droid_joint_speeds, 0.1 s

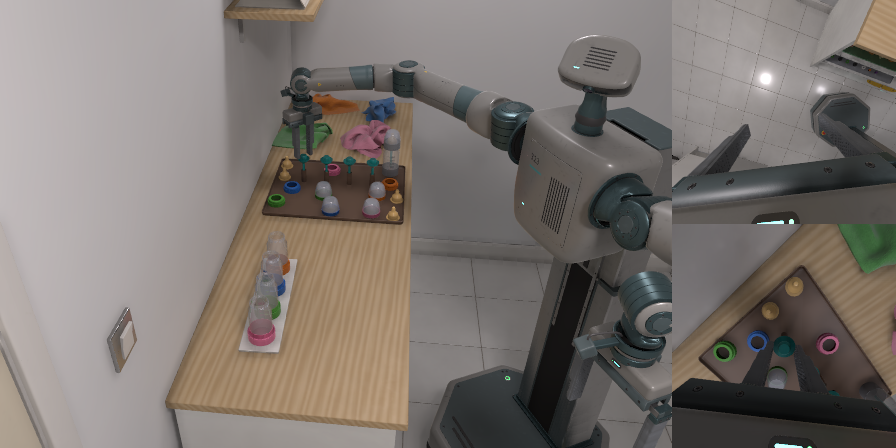R joints 82 81 -86 60 -89 86 -126, 472 -810 116, 0 0 -100, -97 -26 0, 39. L joints 10 104 1 115 107 -94 24, 405 546 292, 0 0 -100, 0 -100 0, 128. Torso joints 744. Base. Camera 1032 979 1111, -29 -77 -57, -94 35 1

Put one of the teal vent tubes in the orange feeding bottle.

[-0.02, -0.01, 0.00, -0.02, 0.01, -0.02, -0.01, 0.70, 0.00, 0.00, 0.00, 0.00, 0.00, 0.00, 0.00, 0.00, 0.000, 0.000, 0.000, 0.00]
